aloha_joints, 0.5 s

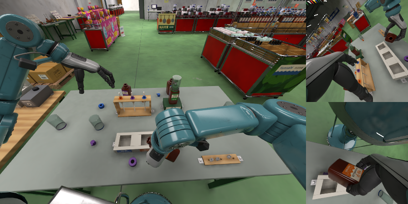R joints 87 10 -88 126 71 -87 -46, 319 25 939, 64 0 -77, -71 39 -59, 50, tips 15 12 124, 24 78 125, 6 77 125. L joints 56 59 -12 111 94 -99 -15, 440 309 1091, 0 0 -100, -57 82 0, 96, tips 15 12 123, 24 -105 124, 6 -106 125. Torso joints 284. Base. Head 12 45. Camera 157 17 1342, 70 15 -70, 21 -98 0
[0.983, 1.026, -0.203, 1.940, 1.648, -1.724, -0.254, 1.00, 0.015, 0.012, 0.123, 0.024, -0.105, 0.124, 0.006, -0.106, 0.125, 1.523, 0.169, -1.529, 2.202, 1.247, -1.512, -0.808, 0.52, 0.015, 0.012, 0.124, 0.024, 0.078, 0.125, 0.006, 0.077, 0.125, 0.284, 0.000, 0.000, 0.000, 0.210, 0.778]

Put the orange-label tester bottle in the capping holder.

[0.987, 1.026, -0.204, 1.939, 1.649, -1.726, -0.253, 1.00, 0.015, 0.012, 0.123, 0.024, -0.105, 0.124, 0.006, -0.106, 0.125, 1.427, 0.242, -1.508, 2.309, 0.894, -1.413, -0.614, 0.37, 0.017, 0.043, 0.118, 0.023, 0.063, 0.123, 0.006, 0.062, 0.121, 0.283, 0.000, 0.000, 0.000, 0.210, 0.778]
